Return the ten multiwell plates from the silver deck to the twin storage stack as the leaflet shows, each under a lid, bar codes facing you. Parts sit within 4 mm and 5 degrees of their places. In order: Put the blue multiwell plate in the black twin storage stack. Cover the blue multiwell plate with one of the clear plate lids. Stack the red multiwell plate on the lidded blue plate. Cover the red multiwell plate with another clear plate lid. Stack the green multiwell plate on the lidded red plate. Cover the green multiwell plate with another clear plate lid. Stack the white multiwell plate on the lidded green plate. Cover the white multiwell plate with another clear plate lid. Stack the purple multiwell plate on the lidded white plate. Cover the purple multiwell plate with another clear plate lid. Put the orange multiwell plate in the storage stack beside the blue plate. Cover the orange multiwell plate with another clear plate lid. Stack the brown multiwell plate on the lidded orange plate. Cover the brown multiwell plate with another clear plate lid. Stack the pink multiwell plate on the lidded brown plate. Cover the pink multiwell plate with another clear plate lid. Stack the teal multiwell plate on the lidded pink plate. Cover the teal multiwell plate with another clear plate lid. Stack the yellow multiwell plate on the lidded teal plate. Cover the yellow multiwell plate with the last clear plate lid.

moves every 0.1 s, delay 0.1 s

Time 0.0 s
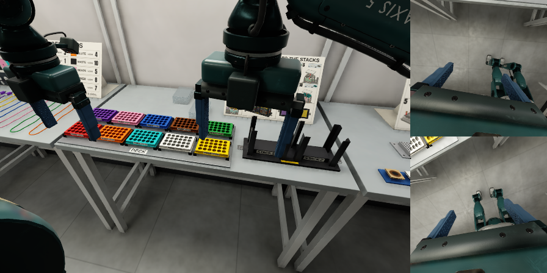C539 R515552308500600501594500465110e581522283 L432561328500600499594500465110e379519277 E521539

hold
R500503500 L500503500
R500510500e500509500 L500510500e500509500
R500518500e500518500 L500518500e500518500
R500524500e500524500 L500524500e500524500
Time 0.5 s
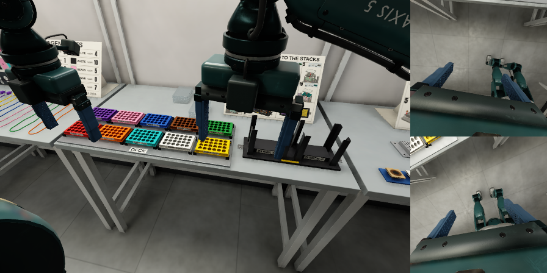C539 R515553308500600501594500465110e581521284 L432561328500600499594500465110e379518277 E521539

R500526500e501525500 L500526500e499526500
R500525500e501524500 L500525500e499525500
R500521500e500522500 L500521500e500521500
R500515500e499518500 L500515500e501516499
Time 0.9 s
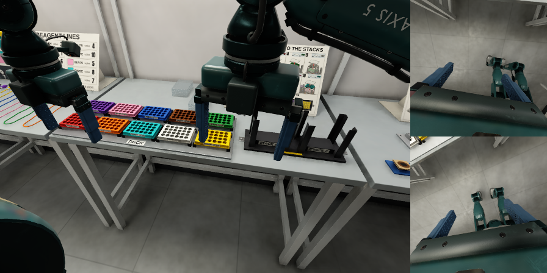C539 R515554307500600501594500465110e581523283 L432562328500600499594500465110e379520277 E521539

Le501508499
hold
hold
hold
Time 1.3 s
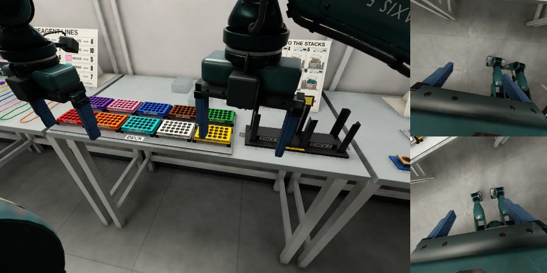C539 R515552307500600501594500465110e581522283 L432560328500600499594500465110e379519277 E521539

hold
hold
L500501501501500500500
L500502504502499499500
L501503508504497499500
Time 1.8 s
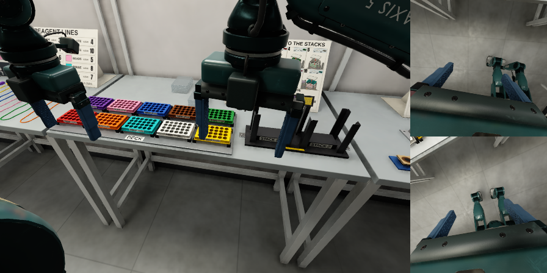C539 R515552307500600501594500465110e581522283 L432561328500600500594500465110e379520277 E521539

L502504512506496498500e499501498
L503505515509495497500e498502496
L504505519511494496500e497504496
L505505522513494495500e497507497
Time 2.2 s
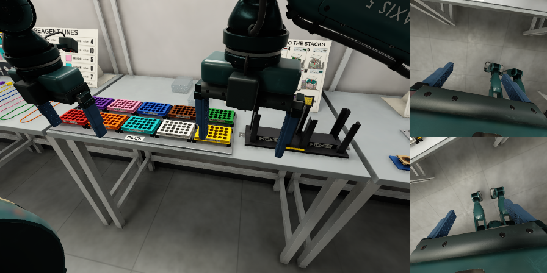C539 R515552307500600501594500465110e580522283 L433562333503600508595500470110e378520277 E521539

L506504526515494494500e496508496
L507502529517494492500e496509496
L509500531518494491500e496510497
L512498532520494490500e497509497
